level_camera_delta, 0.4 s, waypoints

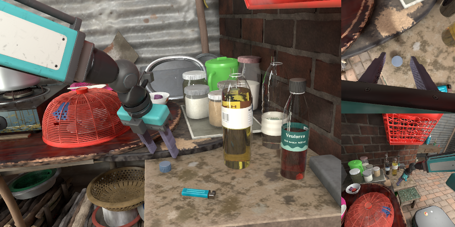R -52 364 736, 24 89 39, 85 0 -52, 62. Camera 1067, -3 33 94, 100 9 0

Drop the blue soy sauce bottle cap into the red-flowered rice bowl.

R500528500500500500500
